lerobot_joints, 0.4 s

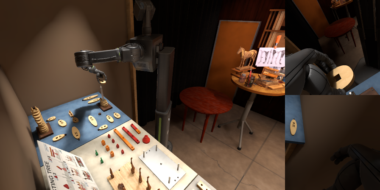R joints 50 80 -60 132 56 -57 41, 440 -261 303, 0 0 -100, 96 30 0, 65, tips 12 0 104, 20 78 105, 6 78 106, -8 34 56, -18 33 50. L joints 90 40 -111 93 130 -70 -77, 417 131 251, -21 12 -97, 48 88 0, 41, tips 13 -11 105, 20 -66 106, 5 -65 105, -8 -35 49, -18 -34 44. Torso joints 930. Base. Camera -346 1079 789, 33 -80 -51, -93 -37 -2
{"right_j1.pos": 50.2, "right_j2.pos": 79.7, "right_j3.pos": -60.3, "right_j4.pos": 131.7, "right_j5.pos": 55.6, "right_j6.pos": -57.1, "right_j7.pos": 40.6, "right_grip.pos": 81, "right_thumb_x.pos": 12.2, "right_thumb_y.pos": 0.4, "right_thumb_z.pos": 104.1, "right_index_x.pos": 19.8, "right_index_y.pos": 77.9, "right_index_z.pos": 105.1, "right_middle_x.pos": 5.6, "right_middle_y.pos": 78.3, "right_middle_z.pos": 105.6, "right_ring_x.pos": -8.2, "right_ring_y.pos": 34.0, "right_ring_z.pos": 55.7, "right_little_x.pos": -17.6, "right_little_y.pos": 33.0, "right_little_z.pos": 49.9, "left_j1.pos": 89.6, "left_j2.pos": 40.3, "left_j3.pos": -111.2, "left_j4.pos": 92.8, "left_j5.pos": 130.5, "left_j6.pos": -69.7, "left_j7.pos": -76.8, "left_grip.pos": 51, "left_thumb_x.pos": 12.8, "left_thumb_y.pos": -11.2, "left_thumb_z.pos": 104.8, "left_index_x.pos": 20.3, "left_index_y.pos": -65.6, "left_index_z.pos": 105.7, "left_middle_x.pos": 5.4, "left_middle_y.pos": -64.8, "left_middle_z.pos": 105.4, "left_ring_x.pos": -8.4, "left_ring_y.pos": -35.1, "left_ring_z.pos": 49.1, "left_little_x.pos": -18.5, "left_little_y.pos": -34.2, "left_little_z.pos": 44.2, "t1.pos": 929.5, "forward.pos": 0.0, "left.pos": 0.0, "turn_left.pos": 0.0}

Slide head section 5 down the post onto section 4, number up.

{"right_j1.pos": 50.2, "right_j2.pos": 79.7, "right_j3.pos": -60.2, "right_j4.pos": 131.7, "right_j5.pos": 55.6, "right_j6.pos": -57.1, "right_j7.pos": 40.6, "right_grip.pos": 81, "right_thumb_x.pos": 12.3, "right_thumb_y.pos": 0.4, "right_thumb_z.pos": 104.1, "right_index_x.pos": 19.8, "right_index_y.pos": 78.0, "right_index_z.pos": 105.1, "right_middle_x.pos": 5.6, "right_middle_y.pos": 78.4, "right_middle_z.pos": 105.5, "right_ring_x.pos": -8.2, "right_ring_y.pos": 34.1, "right_ring_z.pos": 55.7, "right_little_x.pos": -17.4, "right_little_y.pos": 32.9, "right_little_z.pos": 50.0, "left_j1.pos": 86.4, "left_j2.pos": 42.0, "left_j3.pos": -110.1, "left_j4.pos": 88.1, "left_j5.pos": 131.2, "left_j6.pos": -73.3, "left_j7.pos": -84.0, "left_grip.pos": 31, "left_thumb_x.pos": 14.8, "left_thumb_y.pos": -33.3, "left_thumb_z.pos": 99.8, "left_index_x.pos": 19.1, "left_index_y.pos": -54.4, "left_index_z.pos": 103.5, "left_middle_x.pos": 5.4, "left_middle_y.pos": -54.7, "left_middle_z.pos": 102.4, "left_ring_x.pos": -8.4, "left_ring_y.pos": -35.9, "left_ring_z.pos": 48.3, "left_little_x.pos": -18.3, "left_little_y.pos": -34.2, "left_little_z.pos": 44.3, "t1.pos": 929.5, "forward.pos": 0.0, "left.pos": 0.0, "turn_left.pos": 0.0}
